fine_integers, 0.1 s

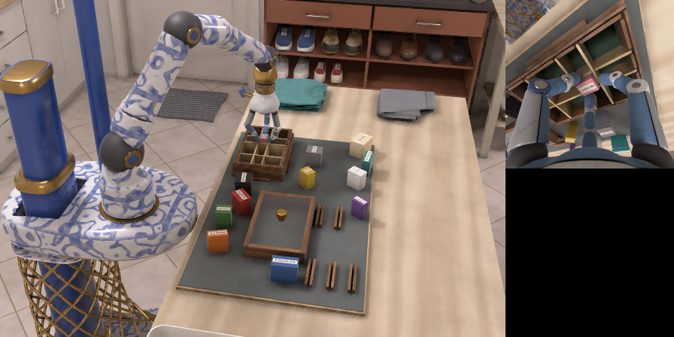R 356 390 74, 0 -2 -100, 86 51 -1, 34, tips 0 -25 146, 21 12 146, -21 12 146. Base. Camera 640 -1230 1038, -16 82 -55, 98 20 0
35566,39008,7443,15561,27166,-280,3359,0,-2509,14635,2133,1243,14614,-2134,1224,14608,0,0,0

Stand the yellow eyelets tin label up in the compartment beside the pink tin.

35590,38927,8014,15562,27166,-281,3459,0,-2540,14633,2192,1264,14613,-2215,1309,14608,-1,22,1
